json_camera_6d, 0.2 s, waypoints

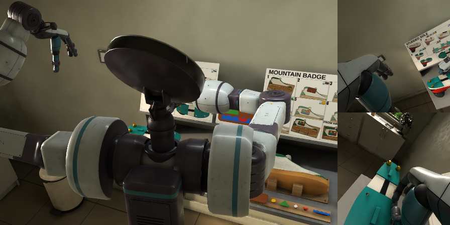R -34 81 1691, 11 82 56, -87 -20 45, 2, tips 20 42 134, 29 73 136, 9 56 88. L -421 -212 1353, 10 83 56, -24 56 -79, 119, tips 21 14 152, 30 -130 154, 6 -130 154. Base. Camera 1216, -10 -82 -56
{"right": {"position": [-0.034, 0.081, 1.691], "rotation": [-0.481, 0.538, -0.692, -0.870, -0.195, 0.453], "gripper": 0.002, "thumb": [0.020, 0.042, 0.134], "index": [0.029, 0.073, 0.136], "middle": [0.009, 0.056, 0.088]}, "left": {"position": [-0.421, -0.212, 1.353], "rotation": [0.965, 0.052, -0.258, -0.242, 0.563, -0.791], "gripper": 0.119, "thumb": [0.021, 0.014, 0.152], "index": [0.030, -0.130, 0.154], "middle": [0.006, -0.130, 0.154]}, "base": [0.000, 0.000, 0.000]}

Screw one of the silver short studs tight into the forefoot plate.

{"right": {"position": [-0.033, 0.082, 1.691], "rotation": [-0.482, 0.538, -0.691, -0.870, -0.196, 0.453], "gripper": 0.000, "thumb": [0.027, 0.048, 0.131], "index": [0.027, 0.068, 0.134], "middle": [0.009, 0.056, 0.088]}, "left": {"position": [-0.421, -0.213, 1.353], "rotation": [0.965, 0.053, -0.258, -0.242, 0.563, -0.790], "gripper": 0.119, "thumb": [0.021, 0.014, 0.152], "index": [0.030, -0.130, 0.154], "middle": [0.006, -0.130, 0.154]}, "base": [0.000, 0.000, 0.000]}
